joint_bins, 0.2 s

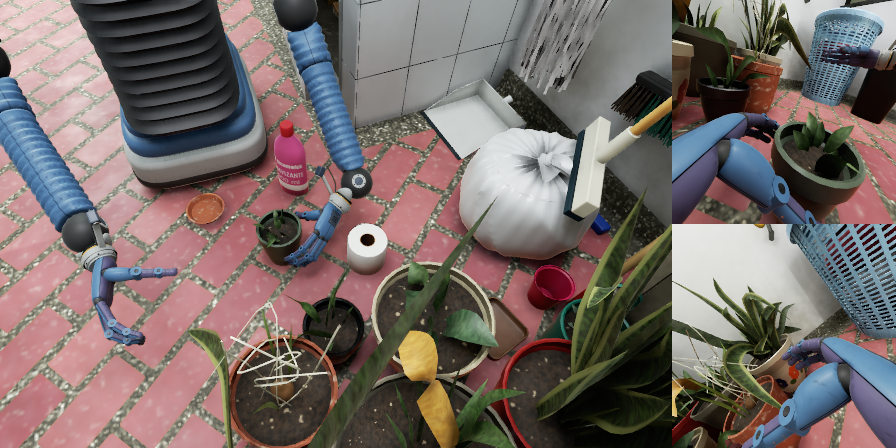R joints 26 18 -30 73 37 10 70, 812 -107 306, 54 83 -13, 84 -54 -1, 116, tips 15 -27 139, 23 111 142, 6 111 142, -11 111 137. L joints 23 12 -4 50 98 -60 -51, 606 192 88, -16 -84 -52, -97 24 -9, 116, tips 15 33 135, 23 -117 139, 6 -117 139, -11 -118 134. Torso joints 148. Camera 1246 126 1080, -54 17 -83, 30 95 0

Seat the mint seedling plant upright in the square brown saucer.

128 128 128 128 128 128 128 255 128 128 128 128 128 128 128 128 128 128 128 128 131 126 126 120 127 126 122 255 128 128 128 128 128 128 128 128 128 128 128 128 128
